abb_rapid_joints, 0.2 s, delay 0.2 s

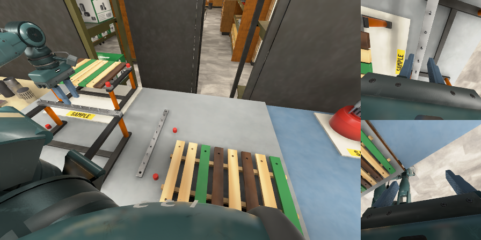R joints -9 99 26 121 -73 99 -145, 330 -377 261, 0 0 -100, 0 -100 0, 110. L joints 99 104 -89 90 92 -99 -85, 284 612 193, 2 -7 -100, -95 -31 0, 32. Torso joints 385. Base. Head 30 45. Camera 101 42 515, 62 35 -70, 49 -87 0
T_ROB_R: MoveAbsJ [-9.0,99.5,25.6,121.1,-73.3,99.0,-144.6], vmax, fine, tool0;
T_ROB_R: g_MoveTo 110.0;
T_ROB_L: MoveAbsJ [98.7,103.6,-88.8,90.2,91.8,-99.4,-85.1], vmax, fine, tool0;
T_ROB_L: g_MoveTo 32.4;
Set_torso [384.7];
Set_base [0.0,0.0,0.0];
Set_head [29.6,44.7];

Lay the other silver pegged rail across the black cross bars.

T_ROB_R: MoveAbsJ [-9.4,100.2,25.7,121.1,-72.9,98.4,-144.4], vmax, fine, tool0;
T_ROB_L: MoveAbsJ [98.6,103.4,-89.1,89.6,91.9,-99.2,-85.4], vmax, fine, tool0;
Set_base [-14.9,-33.2,0.5];
